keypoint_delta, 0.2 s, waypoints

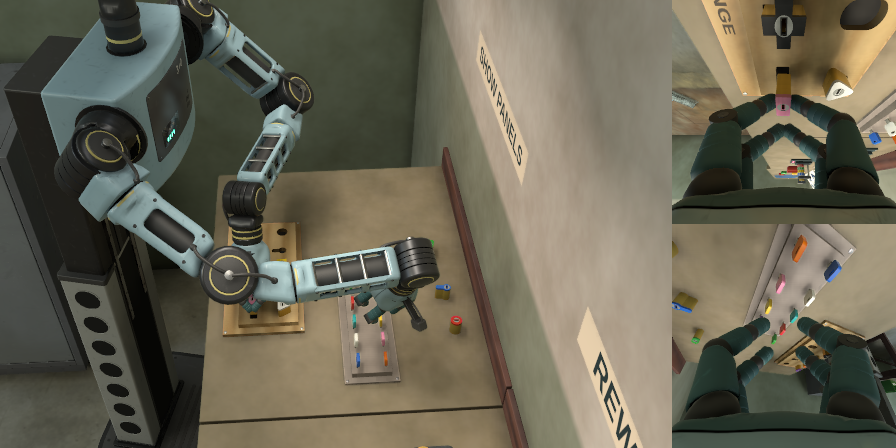R 77 1122 970, -23 90 37, -85 0 -53, 27, tips 19 -22 131, 19 22 132, -19 21 131, -19 -21 131. L -175 1187 1033, 3 91 -42, 100 0 6, 8, tips 18 11 130, 19 -13 130, -19 -5 128, -19 5 128. Base. Camera 1255, 0 68 73, 100 1 0

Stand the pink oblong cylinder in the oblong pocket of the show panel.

R500500501500500499500500499t500500500i500500500m500500500r500500500 L500504501492499498508499499t500483492i500526485m500519488r500481488 B500500500
